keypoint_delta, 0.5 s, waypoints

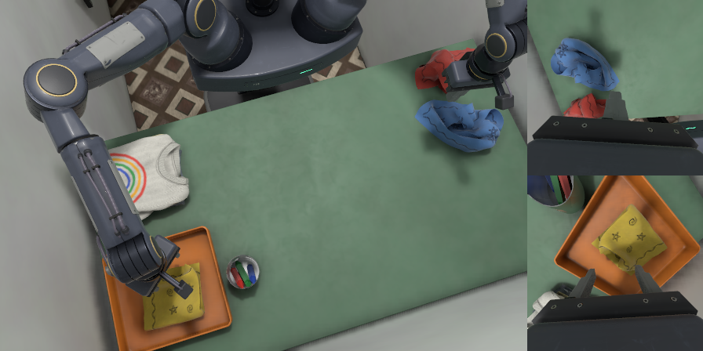R -224 881 12, -3 100 -8, -49 -8 -87, 72. L 429 811 399, 0 100 0, -99 0 -12, 0. Base. Camera 984, 0 97 25, 100 0 0

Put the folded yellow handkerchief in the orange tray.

R498515490521497493474504530 L500500500495500500504500501
